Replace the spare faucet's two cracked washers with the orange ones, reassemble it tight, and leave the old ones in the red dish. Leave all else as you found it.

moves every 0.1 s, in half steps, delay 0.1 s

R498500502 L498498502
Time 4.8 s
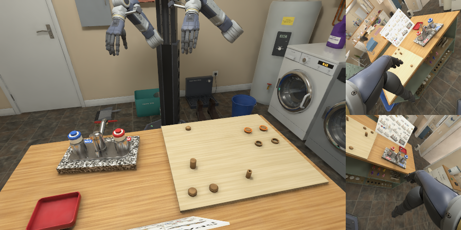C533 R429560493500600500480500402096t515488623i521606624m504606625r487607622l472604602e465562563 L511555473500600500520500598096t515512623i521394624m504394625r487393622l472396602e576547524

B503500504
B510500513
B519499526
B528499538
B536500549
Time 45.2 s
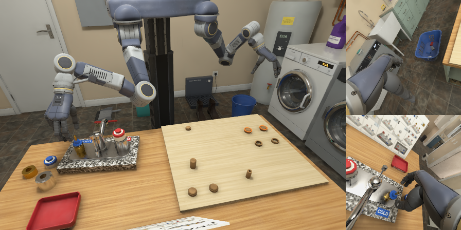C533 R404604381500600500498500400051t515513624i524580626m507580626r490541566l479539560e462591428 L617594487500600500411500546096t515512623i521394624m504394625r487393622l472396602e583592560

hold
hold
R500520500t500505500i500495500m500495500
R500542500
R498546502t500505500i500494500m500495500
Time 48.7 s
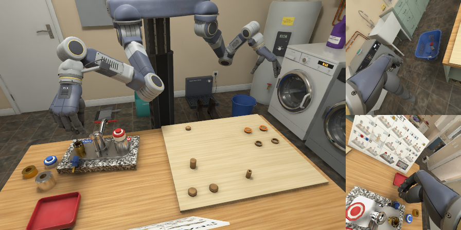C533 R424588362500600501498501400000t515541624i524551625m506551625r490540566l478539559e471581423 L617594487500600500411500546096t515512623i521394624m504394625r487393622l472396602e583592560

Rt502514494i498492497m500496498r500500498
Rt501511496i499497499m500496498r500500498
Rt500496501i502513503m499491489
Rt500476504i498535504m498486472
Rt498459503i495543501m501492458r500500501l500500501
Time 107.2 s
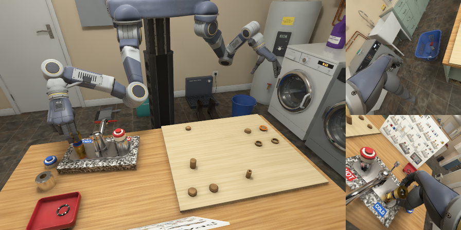C533 R405610380500600500537500407035t515521624i524570625m507571625r490542556l478542551e455592427 L617594487500600500411500546096t515512623i521394624m504394625r487393622l472396602e583592560

R500518500t502517496r500501500
R498514502
R498514502
R498514502e507500503
R498512502
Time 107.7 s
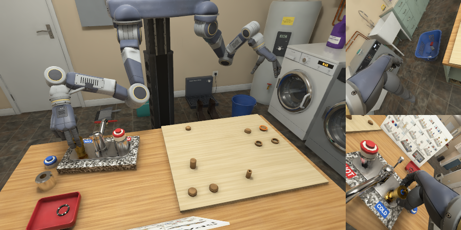C533 R405615380500600500537500407035t515521624i524570625m507571625r490543556l478542551e456594428 L617594487500600500411500546096t515512623i521394624m504394625r487393622l472396602e583592560

R500506502500502500500
R500504502500512500500
R500502502500520500500
R498500502500526500500
R498500502500528500500
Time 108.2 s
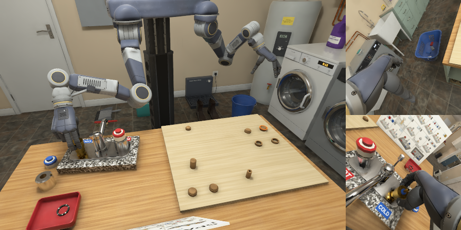C533 R405616380500600500527500404034t514521624i524570625m507571625r490543556l478542551e459594430 L617594487500600500411500546096t515512623i521394624m504394625r487393622l472396602e583592560

R500502502500526500500
R500500502500526500500
R498500502500526500500t504516497
R498502502500526500500
R500500502500526500500
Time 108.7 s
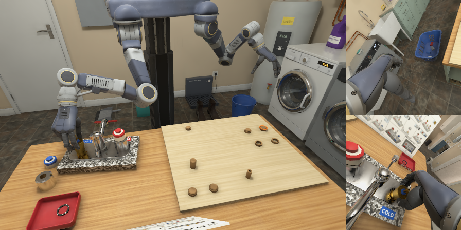C533 R405616380500600500502500400035t515521624i524570625m507571625r490543556l478542551e465596434 L617594487500600500411500546096t515512623i521394624m504394625r487393622l472396602e583592560

R500500502500526500500e525498509
R500502502502526500500
R500500502500526500500
R500500502500516500500
hold
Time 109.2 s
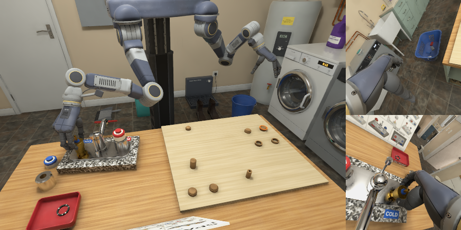C533 R405616380499600500479499402035t515521624i524570625m507571625r490543556l478542551e470596436 L617594487500600500411500546096t515512623i521394624m504394625r487393622l472396602e583592560

hold
R500502502t503512498i499493499m499494498
Rt501504500i500498500m500498500
Rt500499500i500501500m500501500
Rt500498500i500502500m501502500
R500500498500492498500t500497500i500503500m500503500
R499498494500484498500t500496500i500504500m500504500
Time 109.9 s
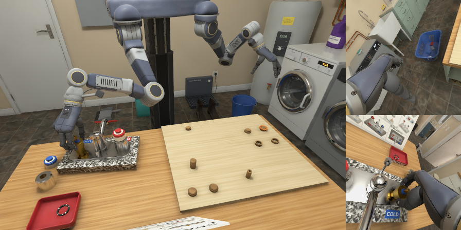C533 R405617380500600500479500402039t514519624i524573626m507574626r490543556l478542551e470596436 L617594487500600500411500546096t515512623i521394624m504394625r487393622l472396602e583592560

R497498484500476500500t500493500i500508500m500508500r500500503l500499504
R498498474500470500500t500493500r500499504l500499503
R508498474500480500500i499504500m500504500r500498507l501498506
R520500477r500499504l501499503
R523500474t500507500r500501503l500500503
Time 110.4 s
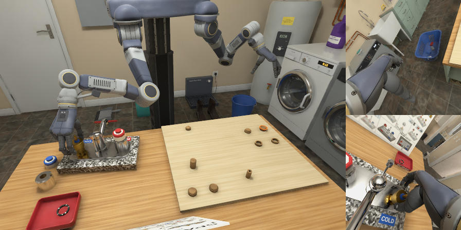C533 R406617376500600501497501400063t514503624i524581626m507582626r490541562l478540556e466594433 L617594488500600500411500547096t515512623i521394624m504394625r487393622l472396602e583592560

R515498468t501512500r500500502l500500502
R496498464t500515500r500500502e498484482
R479498468t496516500e488480476
R463500482t492515500r500499501l501500501e478486476
R455500500t490509499e473492481
